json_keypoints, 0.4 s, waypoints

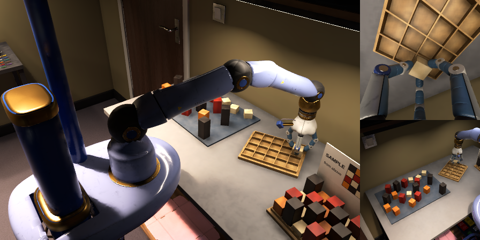R 664 -188 50, 0 0 -100, 91 41 0, 37, tips 0 -25 145, 25 13 145, -24 13 146. Base. Camera -231 -653 817, 48 67 -57, 80 -60 -2
{"arm": {"points": [663.4, -187.6, 170.2, 637.8, -199.5, 50.1, 690.0, -176.3, 50.2], "thumb": [0.0, -24.6, 144.8], "index": [24.7, 12.9, 145.4], "middle": [-24.1, 12.7, 145.6]}, "base": [0.0, 0.0, 0.000]}

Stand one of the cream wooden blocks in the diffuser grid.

{"arm": {"points": [663.5, -187.6, 161.5, 644.6, -196.6, 41.5, 683.5, -179.3, 41.6], "thumb": [0.0, -18.8, 142.7], "index": [10.7, 8.6, 140.4], "middle": [-10.2, 8.4, 140.6]}}
